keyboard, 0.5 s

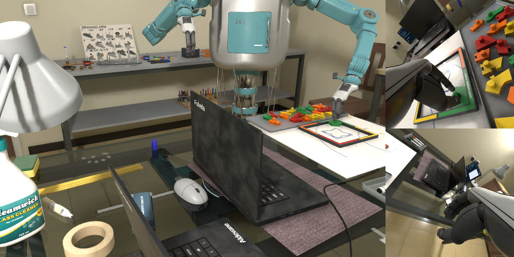R -13 179 1293, 0 100 0, 9 0 -100, 31, tips 15 24 124, 24 70 125, 6 70 125. L 585 433 1208, -1 100 -3, 70 3 71, 6, tips 15 -32 125, 16 -61 126, 6 -44 72. Base. Camera 469, 0 37 93, 100 1 0

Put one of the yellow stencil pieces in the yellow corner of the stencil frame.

L> d21 r13 w64 i1 e16 l1 z7 thumb 0 4 0 index -1 -5 0 middle 0 0 1
